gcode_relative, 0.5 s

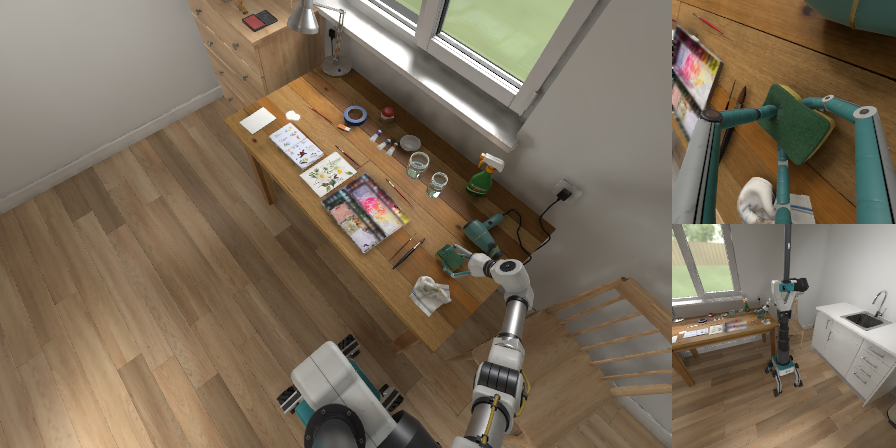R 645 124 773, 5 63 -78, -6 -77 -63, 41, tips 0 -16 199, 30 15 199, -28 14 199. Base. Camera 19 43 1966, 28 35 -89, 77 -64 0

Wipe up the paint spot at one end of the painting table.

G91 G1 X-6.8 Y8.7 Z-2.9 A0.0 B0.0 C0.0 S25.2
